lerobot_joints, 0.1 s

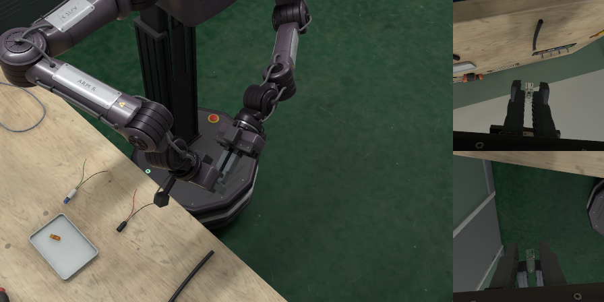R joints 95 89 -102 108 -60 16 11, 452 -354 129, 26 42 -87, -93 -12 -34, 24. L joints 32 -7 -56 79 -30 -24 7, 444 -332 139, 24 -90 -37, 94 11 33, 9. Torso joints 768. Camera 854 -784 1142, -37 42 -83, 72 69 3
{"right_j1.pos": 94.6, "right_j2.pos": 89.4, "right_j3.pos": -101.7, "right_j4.pos": 108.4, "right_j5.pos": -59.6, "right_j6.pos": 16.2, "right_j7.pos": 10.7, "right_grip.pos": 22, "left_j1.pos": 31.6, "left_j2.pos": -7.4, "left_j3.pos": -56.3, "left_j4.pos": 79.4, "left_j5.pos": -29.9, "left_j6.pos": -24.0, "left_j7.pos": 6.8, "left_grip.pos": 8, "t1.pos": 767.5}

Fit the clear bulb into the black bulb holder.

{"right_j1.pos": 94.5, "right_j2.pos": 89.3, "right_j3.pos": -101.7, "right_j4.pos": 108.3, "right_j5.pos": -59.7, "right_j6.pos": 16.3, "right_j7.pos": 10.7, "right_grip.pos": 22, "left_j1.pos": 31.6, "left_j2.pos": -7.4, "left_j3.pos": -56.2, "left_j4.pos": 79.3, "left_j5.pos": -30.0, "left_j6.pos": -24.0, "left_j7.pos": 6.9, "left_grip.pos": 5, "t1.pos": 767.5}
